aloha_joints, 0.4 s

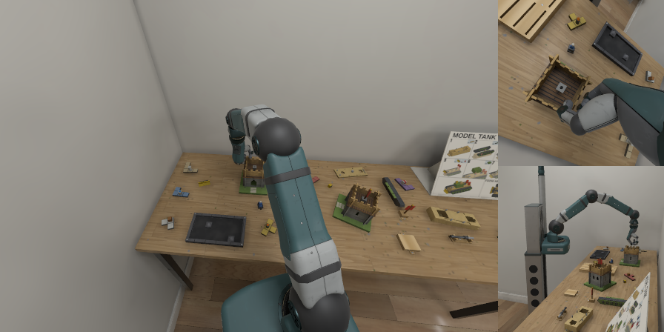R joints -5 43 75 60 -145, 674 20 932, 54 -30 -79, -68 40 -62, 0, tips 48 38 101, 20 35 106, 6 43 74. Torso joints 598. Base. Camera 19 154 1552, 68 -17 -71, -24 -97 0
[-0.085, 0.755, 1.314, 1.051, -2.530, 0.00, 0.048, 0.038, 0.101, 0.020, 0.035, 0.106, 0.006, 0.043, 0.074, 0.598, 0.000, 0.000, 0.000]

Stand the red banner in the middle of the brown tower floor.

[-0.036, 0.667, 1.383, 1.068, -2.500, 0.00, 0.018, 0.038, 0.106, 0.018, 0.056, 0.108, 0.006, 0.043, 0.074, 0.598, 0.000, 0.000, 0.000]
